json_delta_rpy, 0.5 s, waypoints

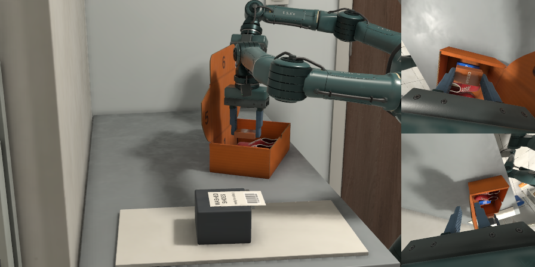R 600 -240 206, 0 52 -85, -100 -1 -1, 30. L 504 77 116, 1 0 -100, 100 2 1, 56. Base. Camera 80 1605 600, 32 -90 -30, -94 -34 -1

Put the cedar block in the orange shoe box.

{"right": {"position": {"x": -0.1, "y": 0.6, "z": 0.1}, "rotation": {"roll": 0.0, "pitch": 0.1, "yaw": 0.0}}, "left": {"position": {"x": 1.9, "y": -33.4, "z": -62.2}, "rotation": {"roll": -0.1, "pitch": -0.2, "yaw": -0.5}, "grip": 0.42}, "base": {"forward": 0.1, "left": -0.1, "turn_left": 0.0}}
